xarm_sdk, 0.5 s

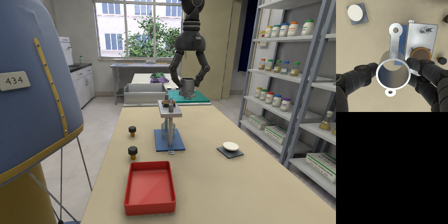R 552 285 244, -1 0 -100, -94 -35 1, 45, tips 0 -34 176, 15 34 178, -15 33 178. Base. Camera 626 -398 368, -20 92 -34, 97 22 2
arm.set_servo_cartesian([551.6, 285.0, 243.8, 179.6, -0.1, -69.8])
arm.set_gripper_position(252)
arm.move_thumb(0.0, -34.2, 176.0)
arm.move_index(15.2, 33.8, 177.9)
arm.move_middle(-15.2, 33.1, 177.9)
base.move(0.0, 0.0, 0.0)

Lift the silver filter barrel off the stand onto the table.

arm.set_servo_cartesian([617.7, 315.2, 123.6, 180.1, 0.0, -69.8])
arm.set_gripper_position(168)
arm.move_thumb(0.0, -13.6, 169.9)
arm.move_index(15.2, 17.3, 173.9)
arm.move_middle(-15.2, 17.1, 173.9)
base.move(0.0, -0.1, 0.0)
